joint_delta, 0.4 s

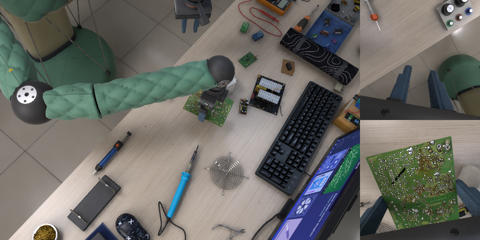R joints 89 14 -84 74 87 -93 42, 903 79 86, 1 1 -100, -30 95 1, 108. L joints 113 49 -104 115 -75 87 24, 686 199 181, -1 0 -100, -64 -77 1, 28. Torso joints 473. Base. Camera 1111 -373 1036, -23 33 -92, 72 69 7

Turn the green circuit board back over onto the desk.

R489500487500495518501490 L501500495501499495500500 T504 B500500501
